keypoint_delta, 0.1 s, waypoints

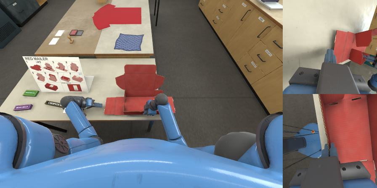R 29 729 261, -39 92 -1, -3 -1 100, 7. L -323 746 325, 60 77 23, 79 -61 -2, 0. Base. Head 0 60. Camera 1583, 0 87 50, 100 0 0

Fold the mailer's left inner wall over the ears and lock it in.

R512494503484492505484492491 L508510506507497488501503488 B500500500 E499500
